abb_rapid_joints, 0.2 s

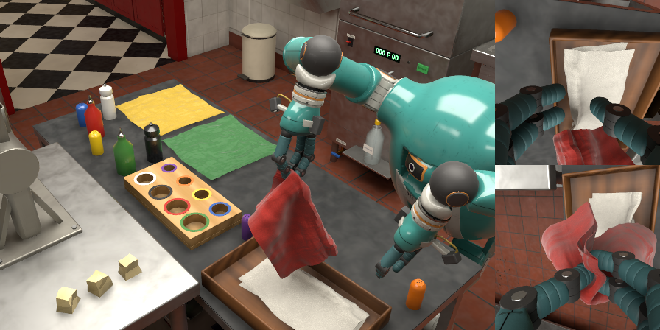R joints 146 41 -76 57 -84 100 47, 632 -53 304, 34 1 -94, -94 -3 -34, 0, tips 0 6 141, 12 17 144, -12 16 145. L joints 127 71 -74 87 -65 88 50, 569 167 181, 8 -29 -95, 100 5 7, 21, tips 0 20 145, 12 -19 146, -12 -19 146. Torso joints 363. Base. Camera 1233 515 902, -55 -61 -57, -75 66 0
T_ROB_R: MoveAbsJ [145.7,40.8,-76.1,56.7,-84.4,99.9,46.6], vmax, fine, tool0;
T_ROB_R: g_MoveTo 0.0;
T_ROB_R: Set_thumb [0.0,6.3,140.6];
T_ROB_R: Set_index [11.5,16.9,144.1];
T_ROB_R: Set_middle [-11.5,15.6,145.5];
T_ROB_L: MoveAbsJ [127.1,70.9,-73.9,86.7,-65.4,87.9,49.7], vmax, fine, tool0;
T_ROB_L: g_MoveTo 21.2;
T_ROB_L: Set_thumb [0.0,19.7,145.2];
T_ROB_L: Set_index [11.5,-18.6,146.1];
T_ROB_L: Set_middle [-11.5,-18.6,146.4];
Set_torso [363.5];
Set_base [0.0,0.0,0.0];

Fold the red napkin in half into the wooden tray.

T_ROB_R: MoveAbsJ [147.6,42.4,-75.3,60.8,-83.9,101.0,49.7], vmax, fine, tool0;
T_ROB_R: Set_thumb [0.0,24.6,127.4];
T_ROB_R: Set_index [11.5,2.0,138.0];
T_ROB_R: Set_middle [-11.5,-6.5,136.1];
T_ROB_L: MoveAbsJ [125.3,74.3,-72.0,90.0,-62.0,86.3,49.6], vmax, fine, tool0;
T_ROB_L: g_MoveTo 28.8;
T_ROB_L: Set_thumb [0.0,22.7,145.2];
T_ROB_L: Set_index [11.5,-21.3,146.3];
T_ROB_L: Set_middle [-11.5,-21.4,146.6];
